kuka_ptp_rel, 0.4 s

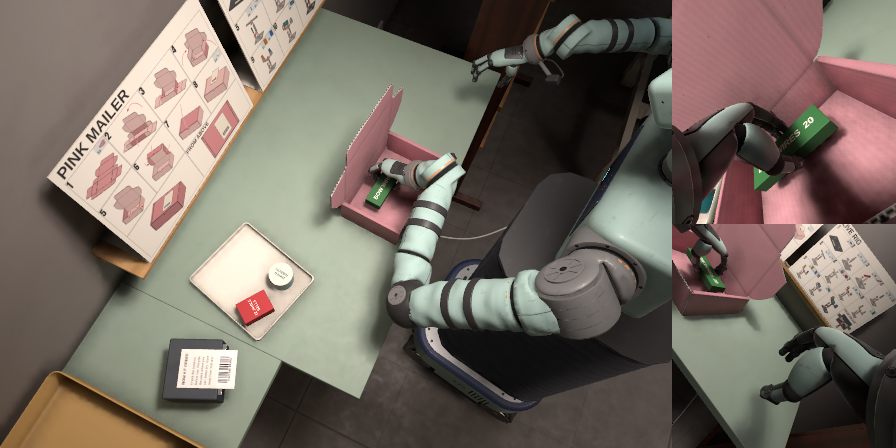R joints 7 66 -13 134 64 -66 45, 399 -257 149, 16 8 -98, 89 41 18, 49, tips 13 8 104, 18 70 106, 3 70 105. L joints 44 29 -62 106 37 -106 113, 466 62 45, 14 2 -99, -99 -10 -14, 34, tips 12 -16 104, 18 -63 105, 3 -63 105. Torso joints 301. Base. Camera 215 633 1178, 23 -33 -92, -81 -59 1

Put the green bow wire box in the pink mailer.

R: PTP_REL {A1 0.04, A2 0.10, A3 0.09, A4 0.05, A5 0.13, A6 -0.03, A7 0.06}
R: GRIP(49.8)
L: PTP_REL {A1 -0.32, A2 -0.30, A3 -2.28, A4 -3.07, A5 -3.11, A6 4.16, A7 0.09}
L: GRIP(19.8)
